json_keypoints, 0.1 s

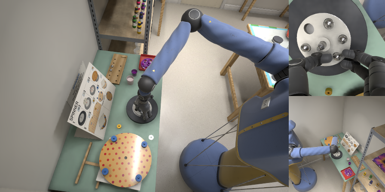R 744 54 37, 0 0 -100, -87 50 -1, 21, tips 0 -22 159, 15 21 161, -15 21 160. Base. Camera 599 550 1114, 14 -50 -85, -93 -37 6
{"arm": {"points": [743.1, 54.7, 157.0, 761.4, 44.3, 37.1, 725.9, 64.5, 36.9], "thumb": [0.0, -22.3, 159.0], "index": [15.2, 21.4, 160.6], "middle": [-15.2, 20.7, 160.2]}, "base": [0.0, 0.0, 0.000]}

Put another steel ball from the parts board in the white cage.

{"arm": {"points": [743.2, 54.7, 156.9, 761.4, 44.2, 37.0, 725.9, 64.5, 36.9], "thumb": [0.0, -22.2, 159.0], "index": [15.2, 22.2, 160.6], "middle": [-15.2, 20.8, 160.1]}}
